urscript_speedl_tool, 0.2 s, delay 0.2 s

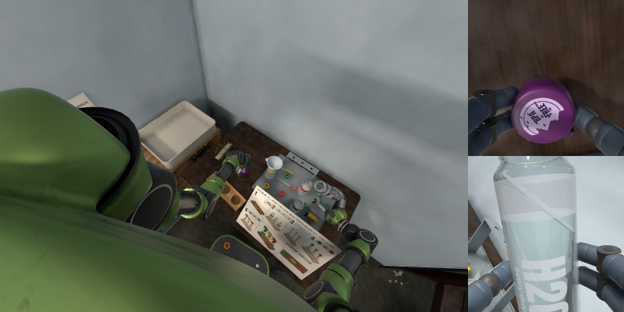R 456 810 285, -3 -2 100, 72 -70 1, 49, tips 0 -34 145, 12 32 146, -12 32 146. L 63 993 493, 0 100 0, 83 0 56, 43, tips 0 29 144, 12 -31 146, -12 -31 146. Base. Camera 1043, 0 86 52, 100 0 0

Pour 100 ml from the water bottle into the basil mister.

speedl(in_tool([0.000, 0.000, 0.000, 0.00, 0.00, 0.00]), a=5) # right
rq_move(186) # right
set_thumb([0.000, 0.000, 0.000]) # right
set_index([0.000, 0.000, 0.000]) # right
set_middle([0.000, 0.000, 0.000]) # right
speedl(in_tool([0.004, 0.001, 0.069, 0.00, 0.00, 0.00]), a=5) # left
rq_move(199) # left
set_thumb([0.000, 0.000, 0.000]) # left
set_index([0.000, 0.000, 0.000]) # left
set_middle([0.000, 0.000, 0.000]) # left
set_base([0.000, 0.000, 0.00])
